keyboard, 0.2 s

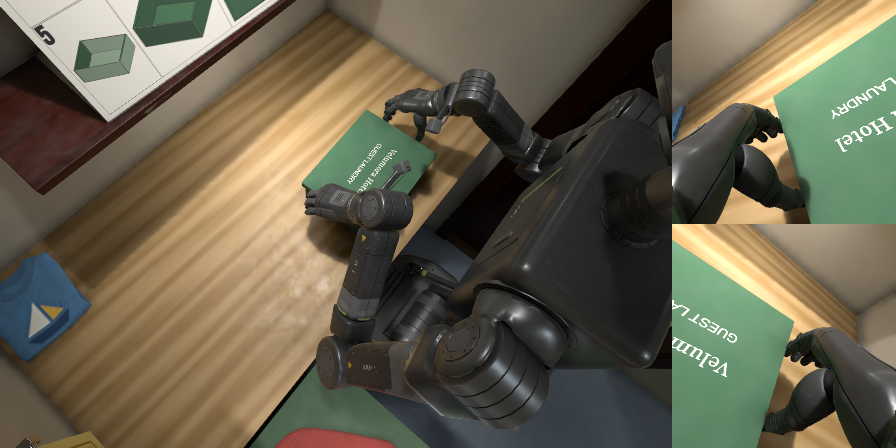R 214 770 552, -3 100 -4, -77 0 64, 79, tips 13 1 125, 20 95 126, 4 95 125, -12 97 121, -27 97 106. L 47 771 324, 3 100 4, 84 -1 -54, 79, tips 12 -1 125, 19 -94 125, 4 -95 125, -13 -96 122, -27 -97 106. Base. Camera 857, 6 93 36, 100 -6 0

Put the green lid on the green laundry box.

R> f2 z2 L> f2 z2
